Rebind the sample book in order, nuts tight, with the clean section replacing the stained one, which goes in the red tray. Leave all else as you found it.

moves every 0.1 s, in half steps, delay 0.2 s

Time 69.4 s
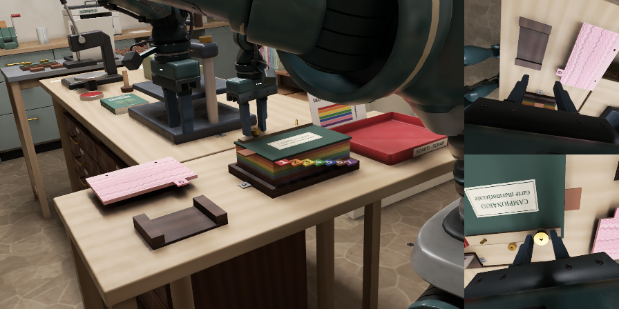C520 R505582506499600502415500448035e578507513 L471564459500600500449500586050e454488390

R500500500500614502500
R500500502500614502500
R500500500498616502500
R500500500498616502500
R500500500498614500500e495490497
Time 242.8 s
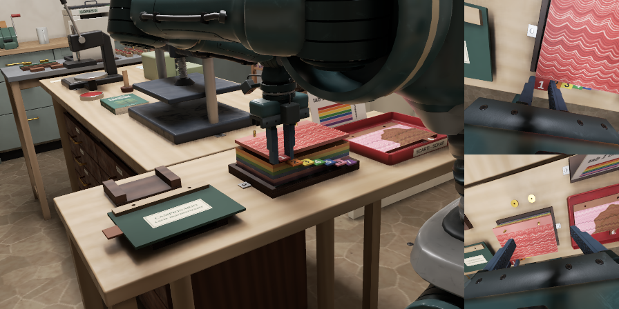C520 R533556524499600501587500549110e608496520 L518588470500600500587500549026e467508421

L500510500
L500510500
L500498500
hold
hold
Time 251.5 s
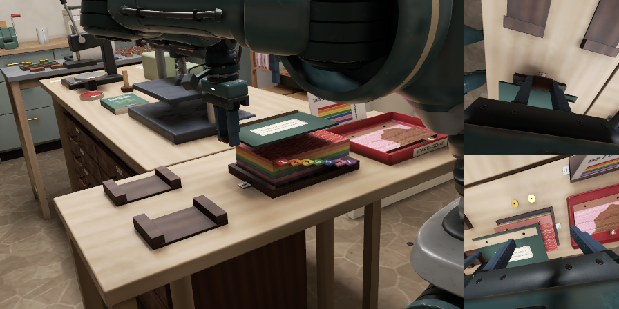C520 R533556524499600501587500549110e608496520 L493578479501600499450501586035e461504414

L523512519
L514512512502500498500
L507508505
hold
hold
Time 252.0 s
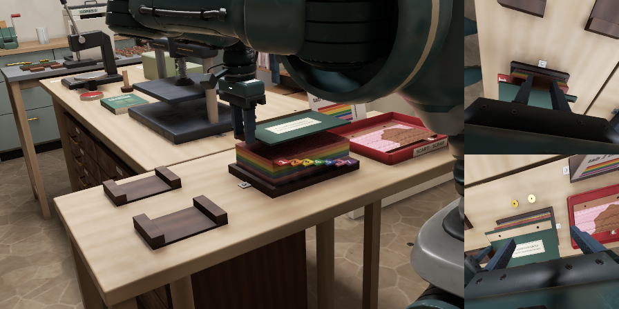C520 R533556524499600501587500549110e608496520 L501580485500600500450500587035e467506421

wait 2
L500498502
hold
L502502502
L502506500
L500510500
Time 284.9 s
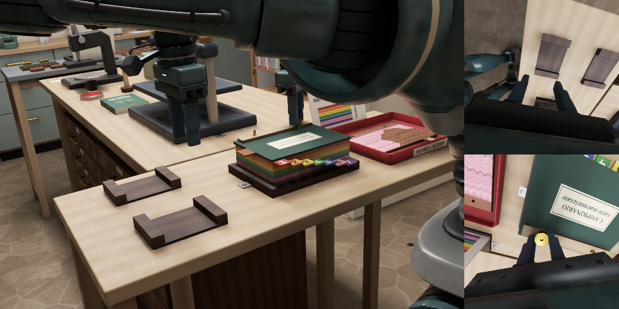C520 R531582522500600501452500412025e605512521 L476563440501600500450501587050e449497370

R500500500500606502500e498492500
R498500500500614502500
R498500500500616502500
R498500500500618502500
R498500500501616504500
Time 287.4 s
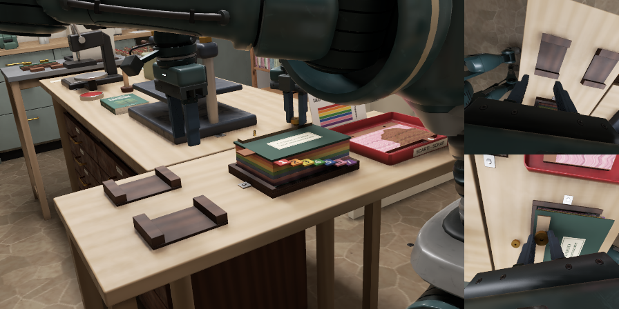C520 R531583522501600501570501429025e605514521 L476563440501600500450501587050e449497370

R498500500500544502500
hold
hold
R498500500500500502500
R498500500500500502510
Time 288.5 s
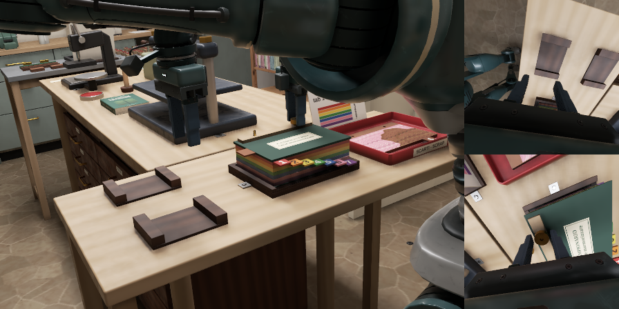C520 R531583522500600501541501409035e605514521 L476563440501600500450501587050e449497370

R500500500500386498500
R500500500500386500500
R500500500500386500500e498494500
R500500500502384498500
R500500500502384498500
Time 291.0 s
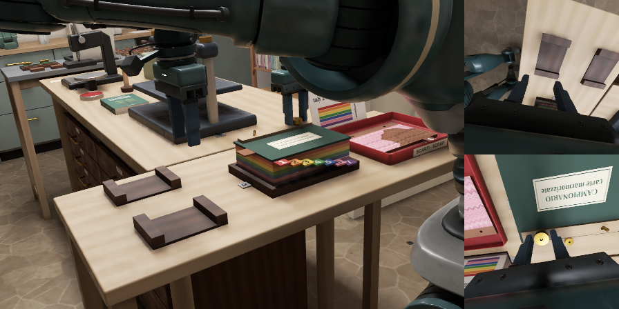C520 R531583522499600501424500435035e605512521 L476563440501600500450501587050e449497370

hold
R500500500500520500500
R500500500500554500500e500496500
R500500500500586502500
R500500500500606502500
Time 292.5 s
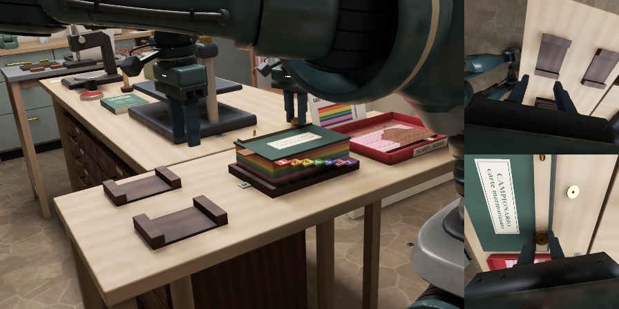C520 R531583522500600501439499579025e605512521 L476563440501600500450501587050e449498370

R500500500500616502500
R500500500500616502500e500498500
R500500500500616502500
R500500500500618502500
R500500500500618502500
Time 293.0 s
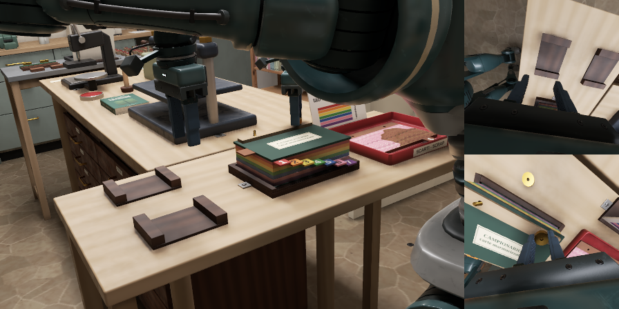C520 R531583522499600501538499593025e605513521 L476563440501600500450501587050e449497370

R500500500500616502500
R500500500501618504500e500500500
R500500500501618504500
R500500500501620504500
R500500500498618502500
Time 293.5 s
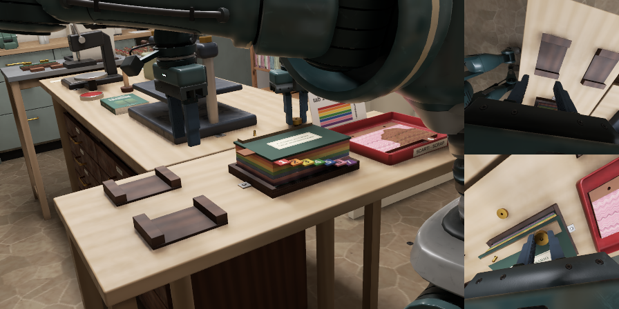C520 R531583522500600502599500515025e605514521 L476563440501600500450501587050e449497370

R500500500498618502500e498500500
R500500500501616504500
R500500500500600502500
R500500500500578502500
R500500500500546502500
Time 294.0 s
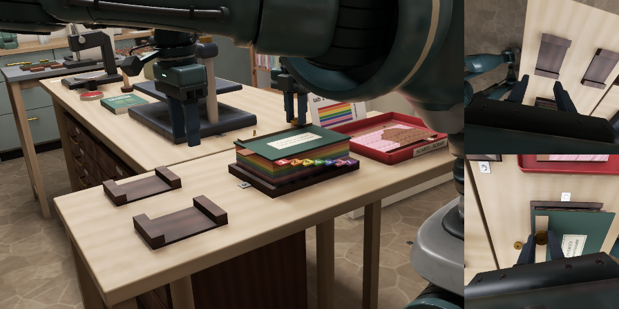C520 R531583522500600501563501422025e605514521 L476563440501600500450501587050e449497370

hold
hold
hold
R500500500500498500510
R500500500500492500500
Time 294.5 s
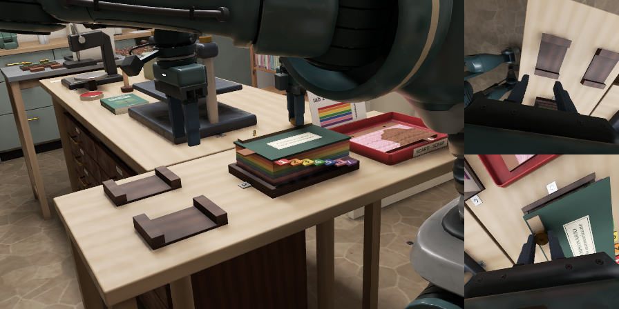C520 R531583522500600501532501405025e605515521 L476563440501600500450501587050e449497370

R500500500500472500500
R500500500500450502500
R500500500500426500500
R500500500502410500500
R500500500502402498500e498492500
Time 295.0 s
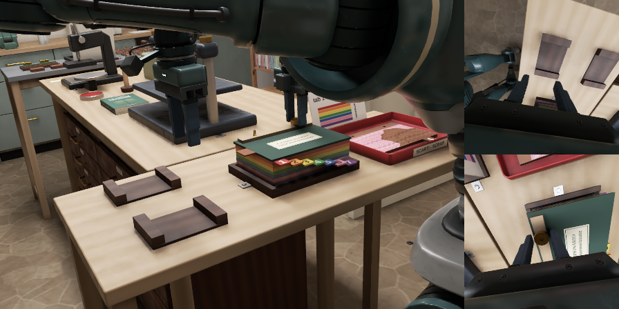C520 R531583522499600501555501416035e606515521 L476563440501600500450501587050e449497370

R500500500502402498500
R498500500500400498500
R500500500500402500500
R500500500500416500500
R500500500500434500481
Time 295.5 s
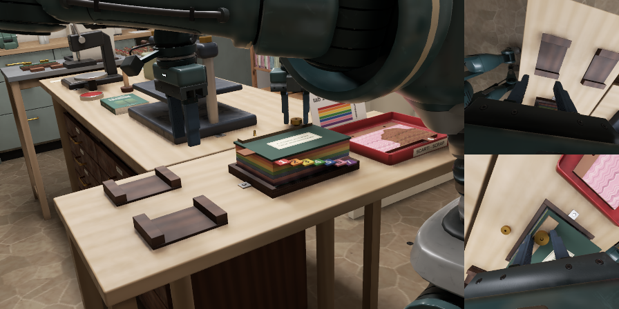C520 R531583522500600502599501489035e605514521 L476563440501600500450501587050e449497370

R500500500500458498500
R500500500500480500500
R500500500500494500500
hold
hold
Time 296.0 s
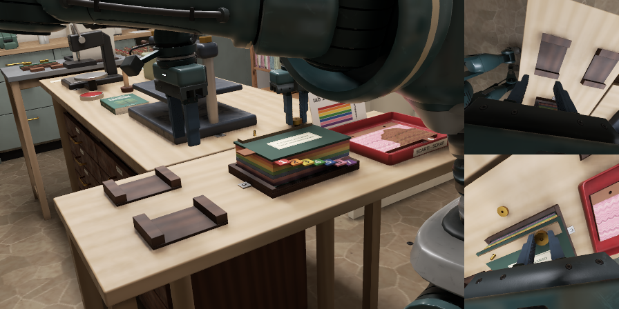C520 R531583522499600501595501531025e606514521 L476563440501600500450501587050e449497370

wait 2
R500500500500508500500
R500500500500518500500
R500500500500530500500
R500500500500534500500
R500500500500494500500
hold
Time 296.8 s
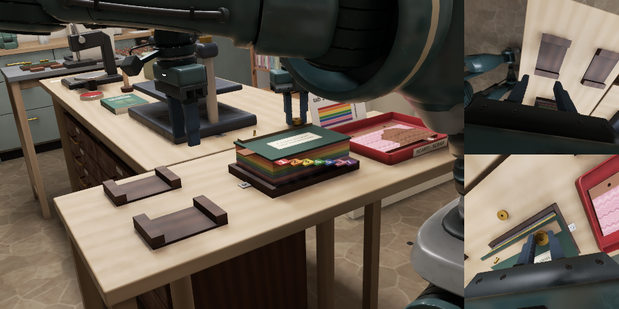C520 R531583522499600501598500518025e606514521 L476563440501600500450501587050e449497370

hold
hold
hold
R500500500500498500517
hold
hold
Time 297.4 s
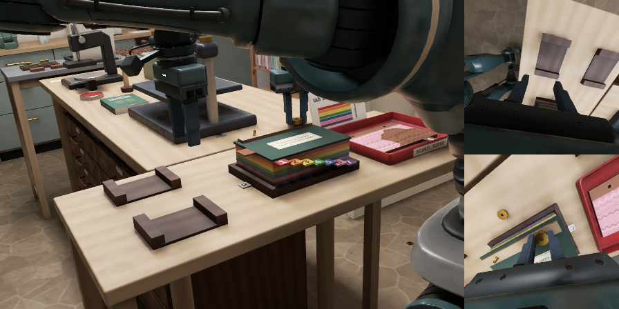C520 R531583522499600501597500523025e606514521 L476563440501600500450501587050e449497370

hold
R500498500
R500484500
R500464500
R498432500
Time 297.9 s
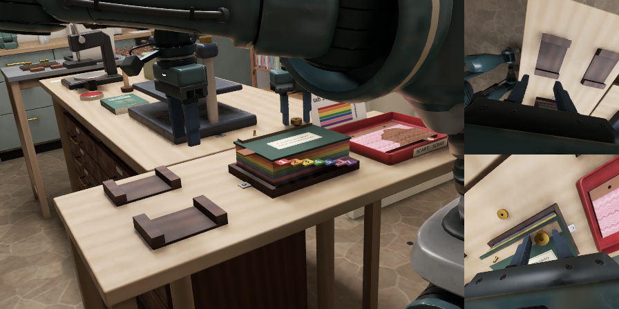C520 R531583522499600501597500524042e606514521 L476563440501600500450501587050e449497370

R490420501500498500500
R465464509500490500500
R437528515500480500500
R424570519500476498500
R422580517500476500500
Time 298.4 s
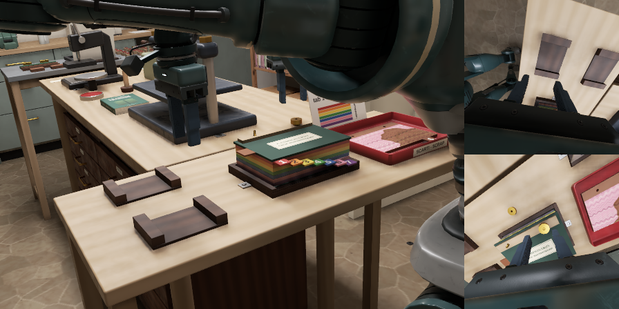C520 R528569523499600502596501526042e604509521 L476563440501600500450501587050e449497370

R424582517502476500500
R430576516502478502500
R445560514502484502500
R465542511502490502500
R483520506502494500500
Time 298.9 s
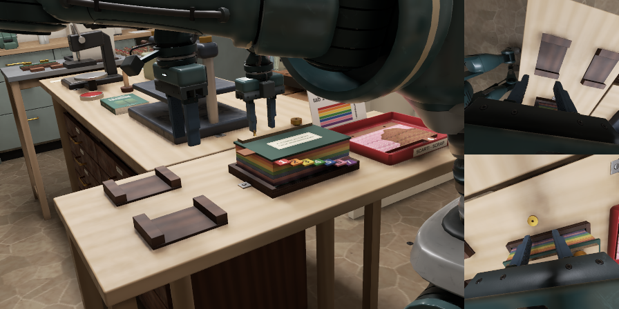C520 R509588527500600501589500546042e582519514 L476563440501600500450501587050e449497370

R494508501
hold
hold
hold
R500512502
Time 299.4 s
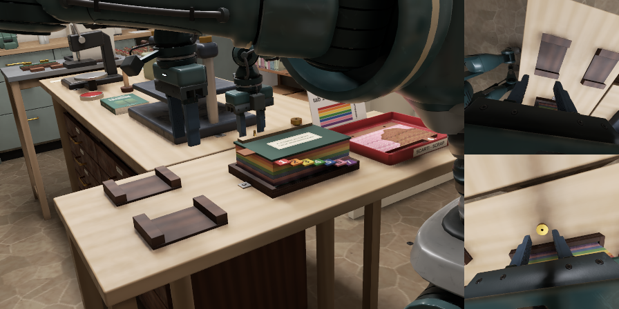C520 R504594528500600502586500550042e576522511 L476563440501600500450501587050e449497370

R500526500
R500538500498500502500
R500538500
R500534500
R500526500
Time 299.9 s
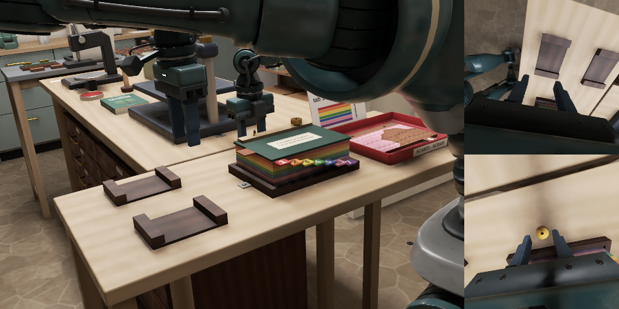C520 R504600528499600501586501550042e576525510 L476563440501600500450501587050e449497370

R500514500
hold
hold
R500500500500500500474
R500500500
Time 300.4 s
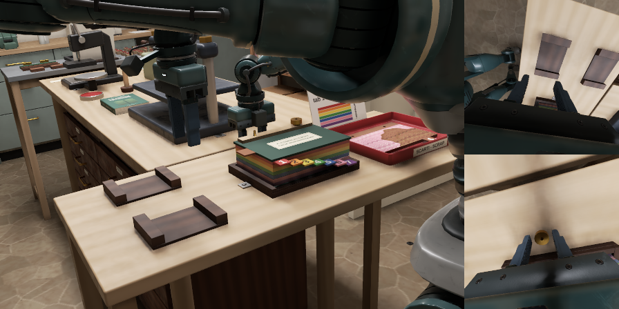C520 R504604528499600501586501550042e575528509 L476563440501600500450501587050e449497370

hold
hold
hold
hold
hold
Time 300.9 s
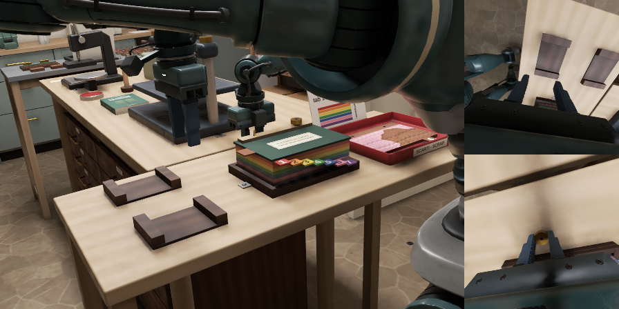C520 R504604528499600501586501550025e575528509 L476563440501600500450501587050e449497370

hold
R500484500
R500464500
R500434500
R500418500500498498500
R500422500500490498500
R499440496500478500500
R501462494500470500500
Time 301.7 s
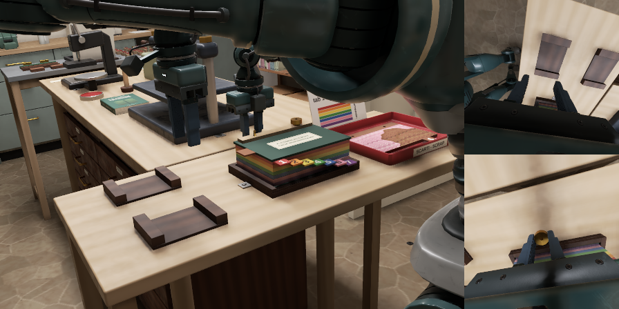C520 R504592528499600501586501551025e577522511 L476563440501600500450501587050e449497370

R501476494500464500500
R501484490500452498500
R500484488500438498500
R500484486502422498500
R502484484502412500500
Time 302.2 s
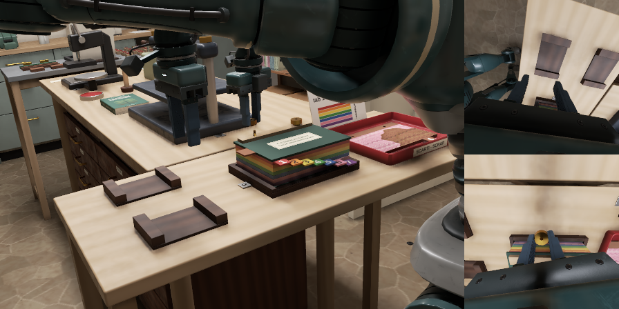C520 R504582526499600501568500573025e578517513 L476563440501600500450501587050e449497370

R501486482500406498500
R501486482500404498500
R499488482500404498500
R502488484500404498500
R501488482500404498500
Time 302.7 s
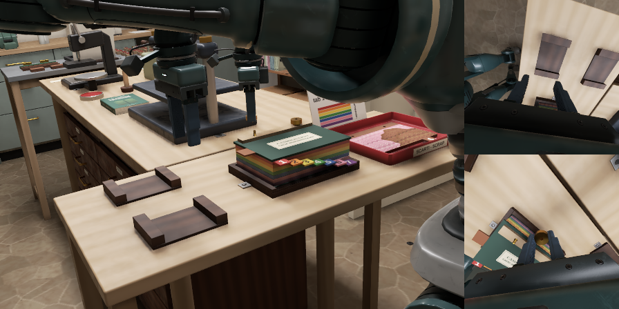C520 R505578522499600501496499600025e579514514 L476563440501600500450501587050e449497370

R501488482500402500500
R499490482500402500500e502484502
R499490482500404498500e502486500
R501488482502404498500
R501488482502404498500
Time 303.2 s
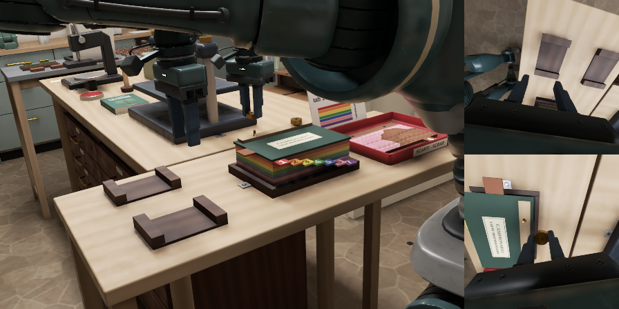C520 R505575517499600501421498562025e580512514 L476563440501600500450501587050e449497370

R501488482500404498500
R501488482500404498500
R501490482500402498500
R501490482502402498500
R499490482502404498500
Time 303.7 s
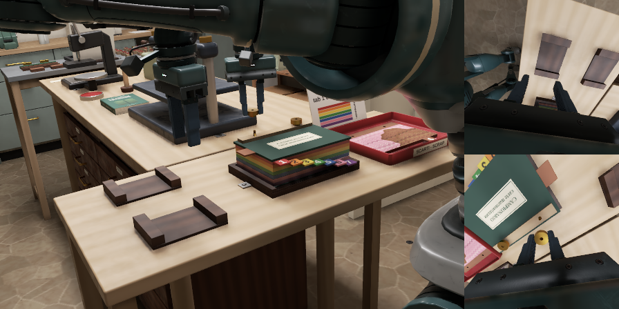C520 R505572513499600501402500480025e580511514 L476563440501600500450501587050e449497370

R499488482500404498500
R502490484500412498500
R502494486500422498500
R501496490500442500500
R499498492500462500500
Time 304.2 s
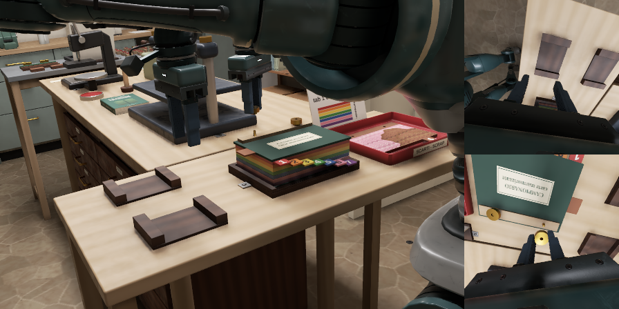C520 R506570508499600502451501413025e580509514 L476563440501600500450501587050e449497370

R500500498500482500500
hold
hold
hold
hold
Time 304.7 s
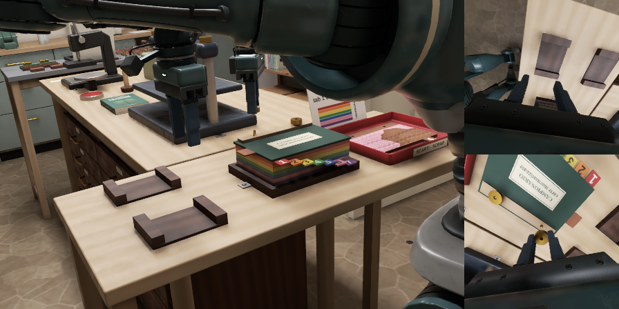C520 R506569506499600502479501402025e581509514 L476563440501600500450501587050e449497370

R500512500
R500526500
R498534500
R498536500
R498530500
R500522500
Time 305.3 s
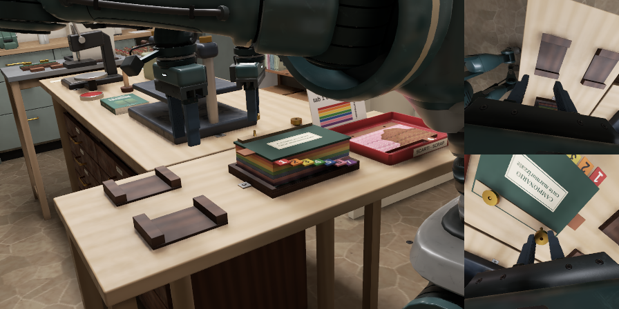C520 R505574507499600501479501402025e580511514 L476563440501600500450501587050e449497370

R500510500
hold
hold
R500500500
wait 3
R500504500
R500508500
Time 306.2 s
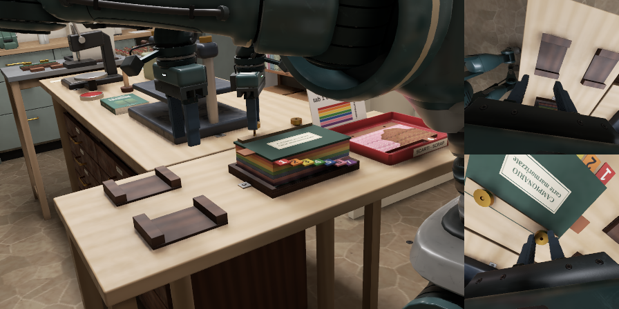C520 R505579507499600502479501402025e580514514 L476563440501600500450501587050e449497370

R500510500
R498510500
R500510500
R500510500
R500508500
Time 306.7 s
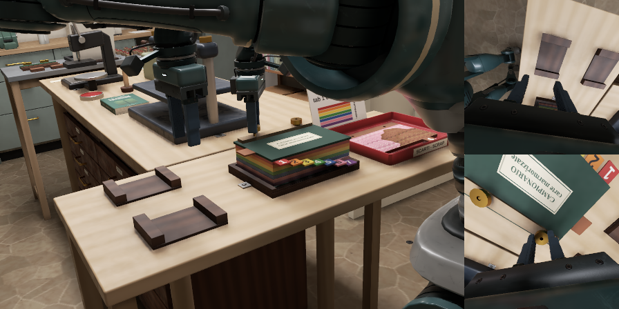C520 R505581507499600502479501402025e580515514 L476563440501600500450501587050e449497370

R500508500
hold
R500500500
hold
hold
hold
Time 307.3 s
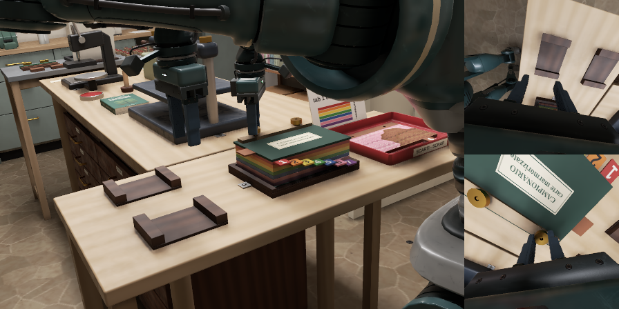C520 R505582507499600502479501402025e579516514 L476563440501600500450501587050e449497370

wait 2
R500500500500526500500
R500500500500556502500
R500500500500584502500
R500500498500600502500
R500500498498608502500
